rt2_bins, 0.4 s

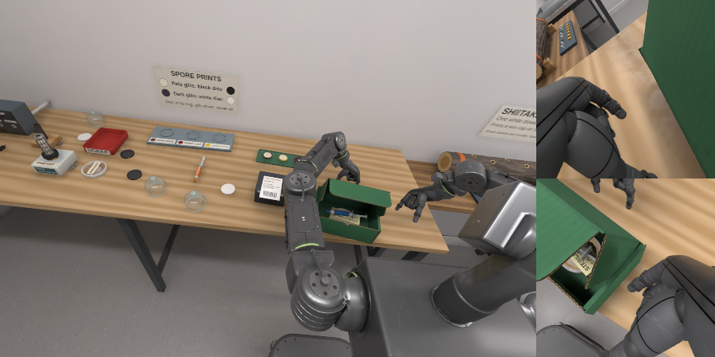R 405 -130 174, -49 37 -78, 86 11 -49, 56, tips 12 -8 104, 12 85 105, 5 37 63, -8 34 55, -17 32 50. L 600 3 80, -16 0 -99, 1 100 0, 43, tips 13 -1 104, 12 -77 105, 5 -36 63, -8 -34 55, -17 -33 50. Base. Camera -116 341 784, 71 -2 -71, 6 -99 9

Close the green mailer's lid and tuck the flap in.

0 80 160 87 94 99 221 78 128 128 128 128 128 128 128 128 128 128 128 128 128 128 128 128 129 128 128 128 128 119 128 128 128 128 128 128 128 128 128 128 128 128 128 128 128 128 128 128
